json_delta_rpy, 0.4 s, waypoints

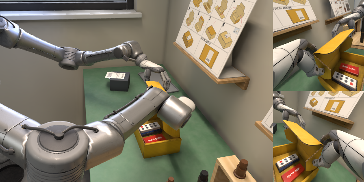R 772 -145 982, 3 47 -88, 78 54 31, 45, tips 13 20 134, 25 80 135, 6 81 135, -11 81 132. L 765 55 981, 6 -46 -89, -82 48 -31, 45, tips 14 -20 134, 25 -81 136, 7 -81 135, -11 -81 131. Base. Camera 455 -781 1495, 21 84 -51, 97 -23 3

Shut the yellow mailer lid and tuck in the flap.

{"right": {"position": {"x": -14.6, "y": 3.4, "z": -20.0}, "rotation": {"roll": 0.5, "pitch": -9.3, "yaw": 0.0}, "grip": 0.41, "thumb": {"thumb_x": 0.6, "thumb_y": 1.2, "thumb_z": -0.6}, "index": {"index_x": 0.0, "index_y": 0.1, "index_z": 0.0}, "middle": {"middle_x": 0.0, "middle_y": 0.1, "middle_z": 0.0}, "ring": {"ring_x": 0.0, "ring_y": -0.1, "ring_z": 0.0}}, "left": {"position": {"x": -16.9, "y": -6.3, "z": -20.0}, "rotation": {"roll": 0.2, "pitch": -9.4, "yaw": -0.3}, "thumb": {"thumb_x": 0.0, "thumb_y": -0.7, "thumb_z": 0.0}, "index": {"index_x": 0.0, "index_y": 0.1, "index_z": 0.0}, "ring": {"ring_x": 0.0, "ring_y": 0.1, "ring_z": 0.0}}, "base": {"forward": 0.0, "left": -0.2, "turn_left": 0.1}}
